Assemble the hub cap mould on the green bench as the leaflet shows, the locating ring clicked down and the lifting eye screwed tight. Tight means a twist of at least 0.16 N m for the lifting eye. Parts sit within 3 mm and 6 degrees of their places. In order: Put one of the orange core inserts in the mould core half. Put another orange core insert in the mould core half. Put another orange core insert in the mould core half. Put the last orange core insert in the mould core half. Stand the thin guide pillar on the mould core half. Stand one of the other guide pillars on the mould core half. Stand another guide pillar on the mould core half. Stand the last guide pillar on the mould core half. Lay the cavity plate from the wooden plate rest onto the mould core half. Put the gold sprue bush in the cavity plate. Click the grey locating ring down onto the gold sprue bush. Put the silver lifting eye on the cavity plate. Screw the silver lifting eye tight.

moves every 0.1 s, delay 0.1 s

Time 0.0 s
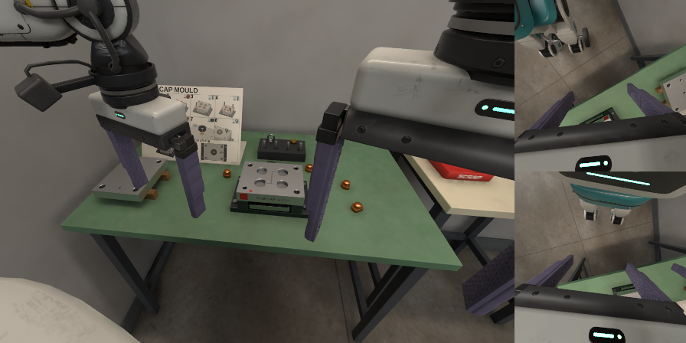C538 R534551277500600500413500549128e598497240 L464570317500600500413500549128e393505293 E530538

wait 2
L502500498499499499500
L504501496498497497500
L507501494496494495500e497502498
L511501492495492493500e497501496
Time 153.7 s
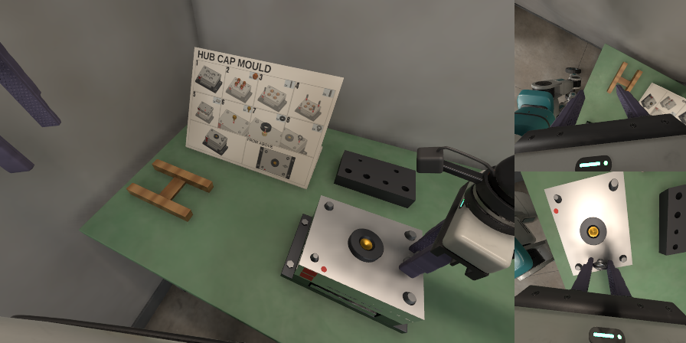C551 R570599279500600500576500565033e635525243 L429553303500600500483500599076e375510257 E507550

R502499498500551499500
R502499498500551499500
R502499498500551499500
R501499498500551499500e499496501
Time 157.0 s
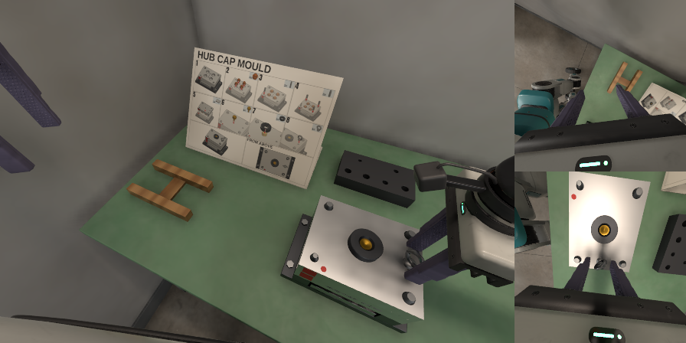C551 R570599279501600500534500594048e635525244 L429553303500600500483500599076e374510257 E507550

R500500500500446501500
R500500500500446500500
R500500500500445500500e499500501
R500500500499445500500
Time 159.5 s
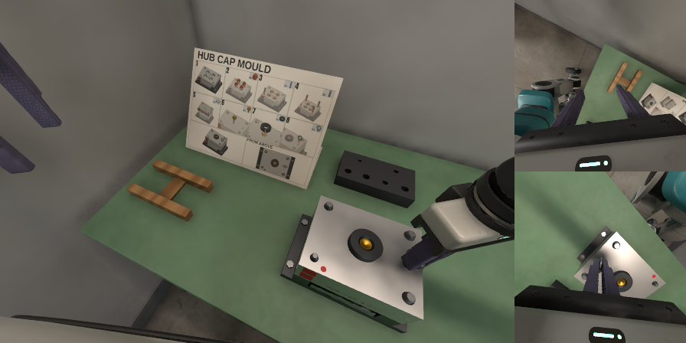C551 R570599279500600500401500489007e636526243 L429553303500600500483500599076e374510257 E507550

R501500500500551499500
R501500500500552499500
R501500500501551499500e500497500
R501500500501551499500
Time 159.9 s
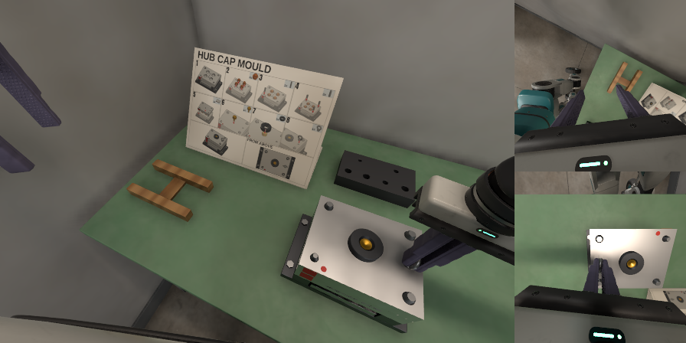C551 R570599279500600500421500562007e636526244 L429553303500600500483500599076e375510257 E507550

R502500500500551499500
R502500500500551499500
R502500500501552499500e500498500
R502500499500552499500
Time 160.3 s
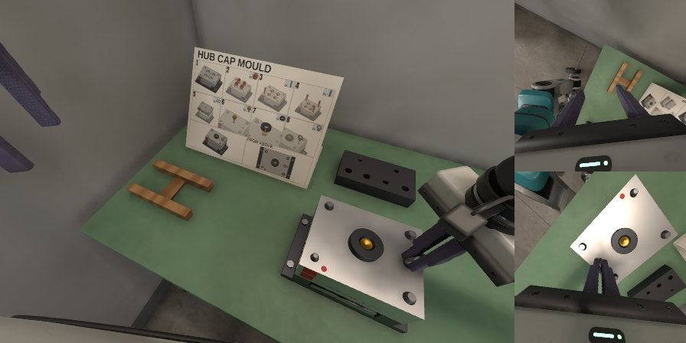C551 R570599279500600500488500599007e636526244 L429553303500600500483500599076e375510257 E507550

R502500499500551499500
R502500499500551499500e500498500
R502500499500551499500
R502500499500551499500
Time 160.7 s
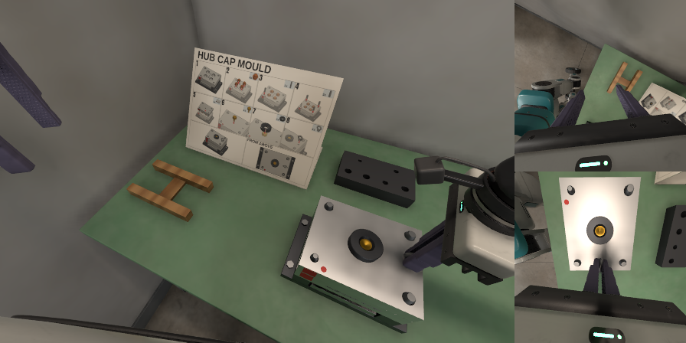C551 R570599280500600500562500579007e636526243 L429553303500600500483500599076e375510257 E507550

R502500498500551499500e499496500
R501500498500551499500
R501500498500551499500
R501500498500551499500
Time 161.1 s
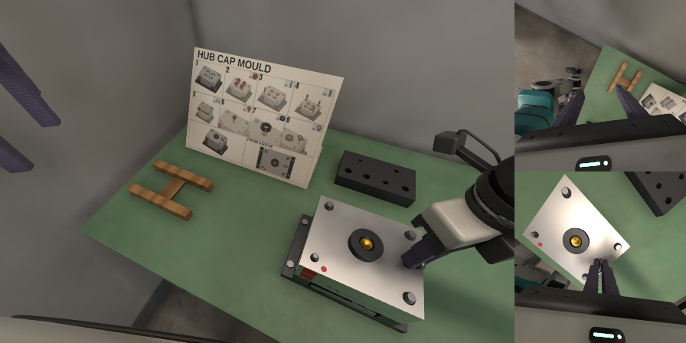C551 R570599280500600500599500512007e635524243 L429553303500600500483500599076e375510257 E507550

R501500498500551499500
R501500498500552499500e500496500
R500499498500552499500
R500499498500551499500
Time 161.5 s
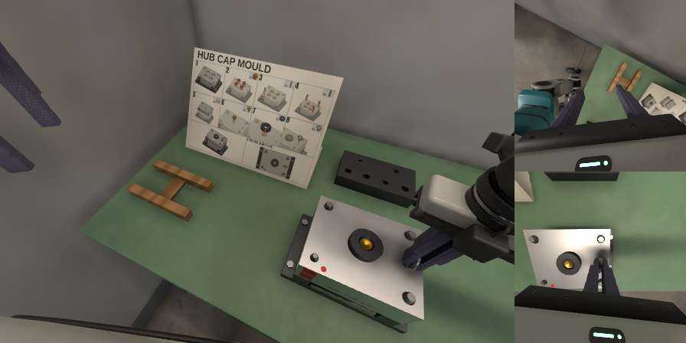C551 R570599280500600500578500438007e635524243 L429553303500600500483500599076e375510257 E507550

R500499498500549499500
R500499498500533499500
R500499499500513499500
hold
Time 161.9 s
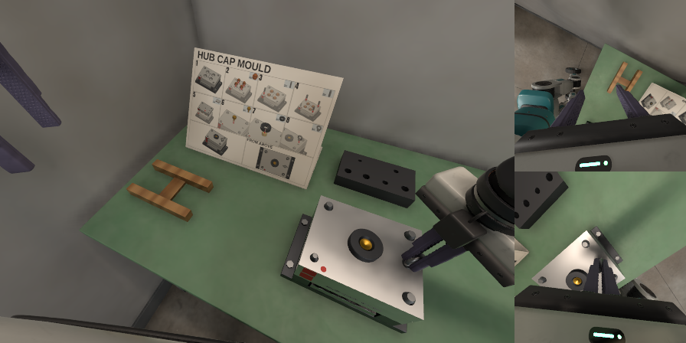C551 R570599279500600500531500405007e635525243 L429553303500600500483500599076e374510257 E507550

hold
R500499499500500499540
hold
hold
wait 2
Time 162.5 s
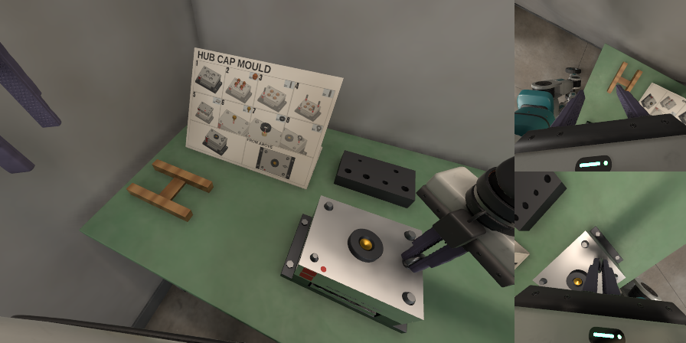C551 R570599279500600500530500404020e635525243 L429553303500600500483500599076e374510257 E507550

hold
R500500500500491500500e499497500
R500500500500470500500
R500500500500453500500
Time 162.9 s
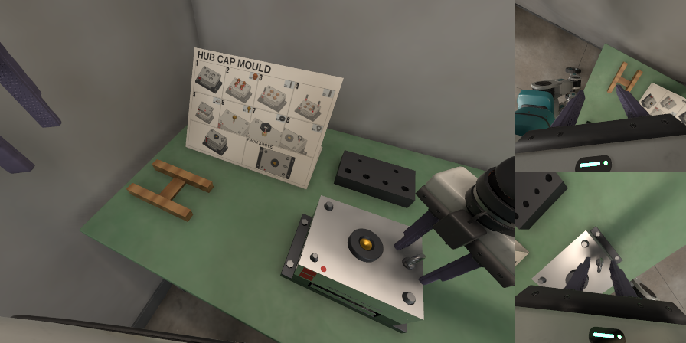C551 R570599279501600500535500406047e635524243 L429553303500600500483500599076e374510257 E507550

R500501500499447500500
R500500500499446500500e501500500
R500500500500445500500
R500500500500445500500
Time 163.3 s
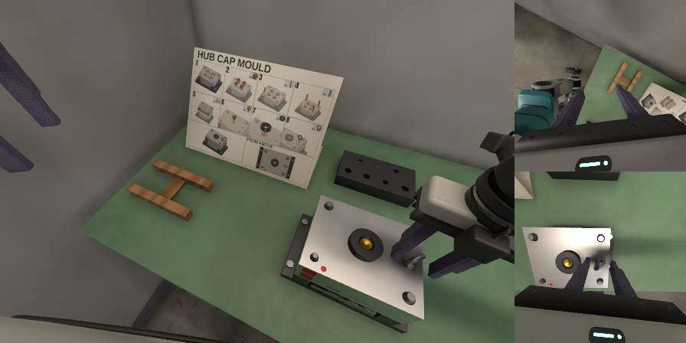C551 R570599279501600500590499457047e635524244 L429553303500600500483500599076e375510257 E507550

R500500500499446500500e500498500
R500500501499446500500
R500500500500446500500
R500500500500446501500
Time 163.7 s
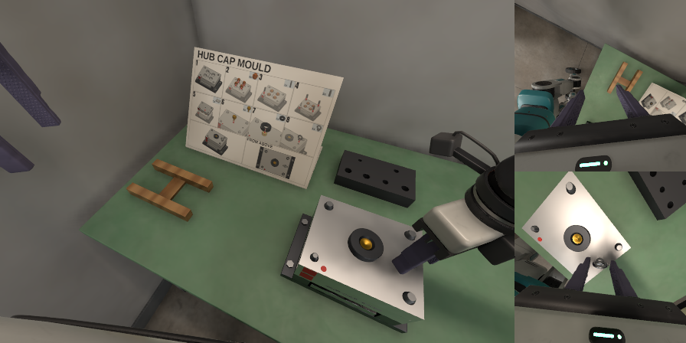C551 R570599279501600500592499538047e635524244 L429553303500600500483500599076e375510257 E507550

R500500500499446501500e500499499
R500500500499446500500
R500500500500446500500
R500500499500446500500
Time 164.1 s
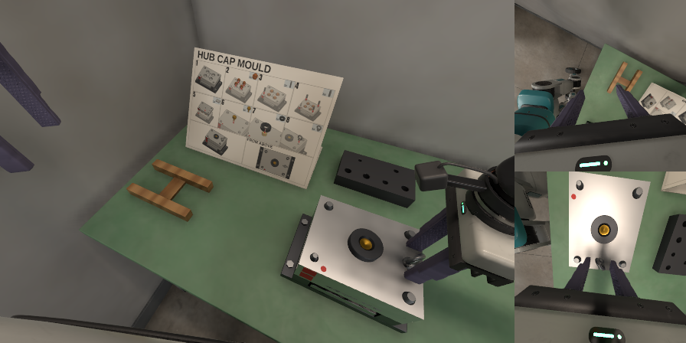C551 R570599279501600500534500594047e635525243 L429553303500600500483500599076e375510257 E507550

R500500500500446500500
R500500500499446500500e498497502
R500500500499446500500
R500500500500446500500
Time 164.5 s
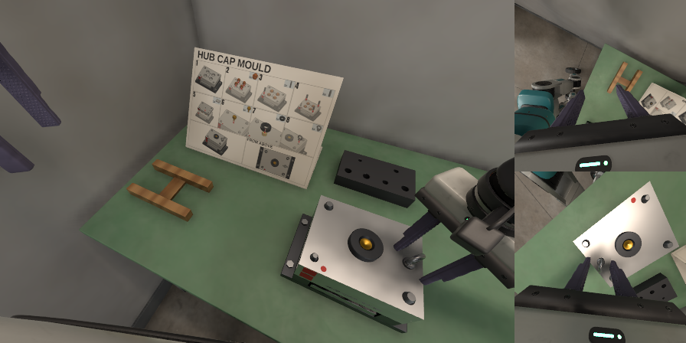C551 R570599279501600500454500589047e635525243 L429553303500600500483500599076e374510257 E507550

R500500500500446500500
R500500500499445500500
R500500500499446500500e498497502
R500500500500452500500
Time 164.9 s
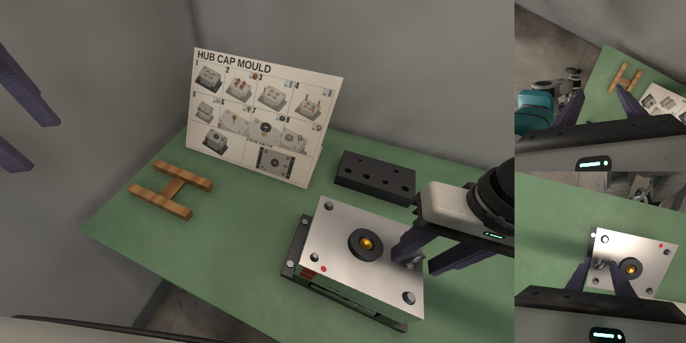C551 R570599279500600500403500525047e636526243 L429553303500600500483500599076e375510257 E507550

R500500500500465500500
R500501500500480500500
R500501500500492500500
R500500500
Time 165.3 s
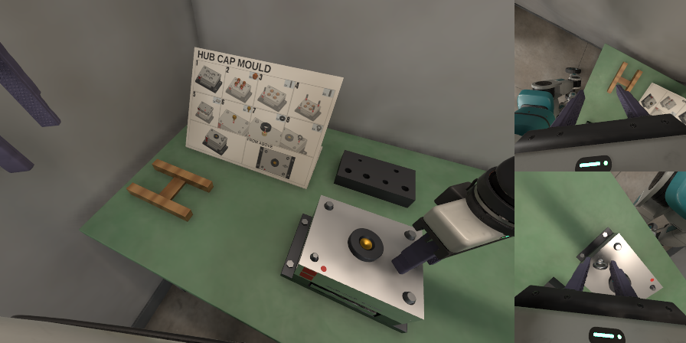C551 R570599279500600500404500471047e636526243 L429553303500600500483500599076e375510257 E507550

hold
hold
R500500500500500499460
R500500500500500500460
R500500500500500500460
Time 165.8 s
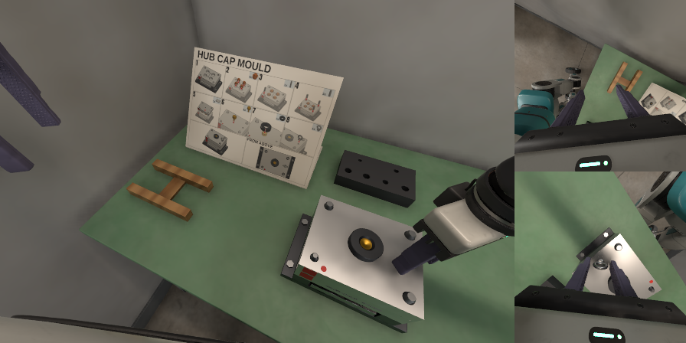C551 R570599279501600500405501470047e635526244 L429553303500600500483500599076e375510257 E507550

hold
R501500500500500500490
R501500500500500500490
R501500500500508500490
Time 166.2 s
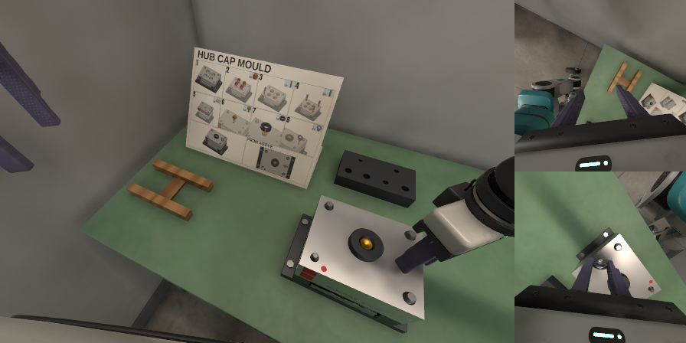C551 R570599279501600500405500470033e636526244 L429553303500600500483500599076e375510257 E507550

R501500500500528500500
R501500500500545499500
R501500500501551500500e500498499
R501500500501552500500
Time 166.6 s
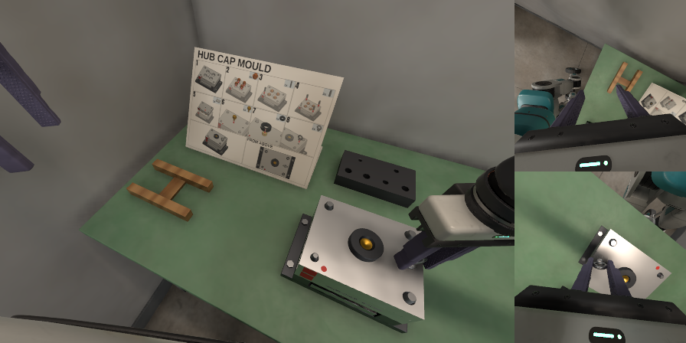C551 R570599279500600500400501507033e636526244 L429553303500600500483500599076e375510257 E507550

R502500500500552499500
R502500500500552500500
R502500500500552500500e500496498
R502500499500552499500
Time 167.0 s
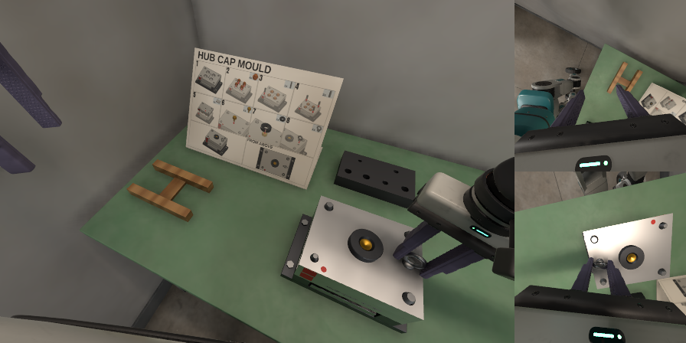C551 R570600279500600500435500576033e636527243 L429553303500600500483500599076e375510257 E507550

R502500499500552499500
R502500499500552499500
R502500499500552499500
R502500499500552499500e501497499
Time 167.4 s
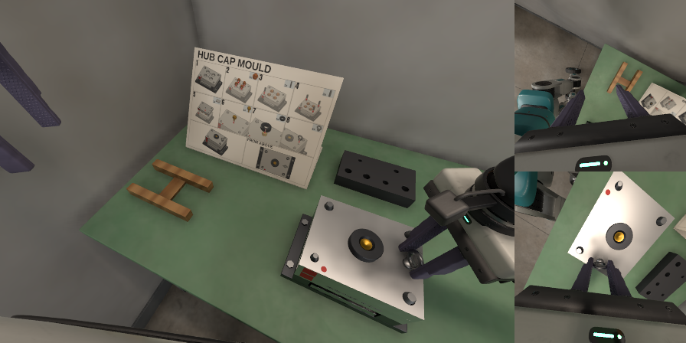C551 R570599280500600500508500600033e635526244 L429553303500600500483500599076e375510257 E507550

R501500498501552499500
R501500498501551499500
R501500498500551500500
R501500498500552500500e500498499
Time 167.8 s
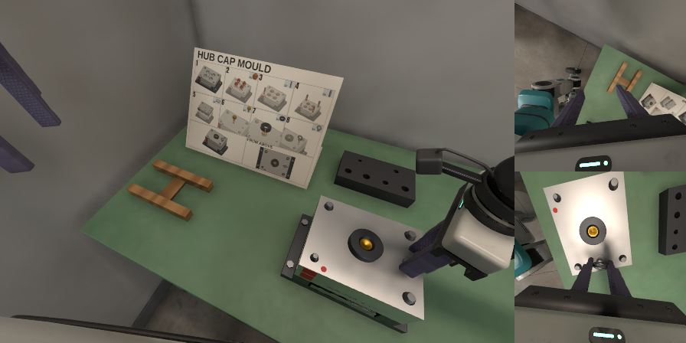C551 R570599280500600500576500565033e635525243 L429553303500600500483500599076e375510257 E507550

R501500498500552499500
R500500498500552499500
R500499498500552500500e499498500
R500499498500552500500
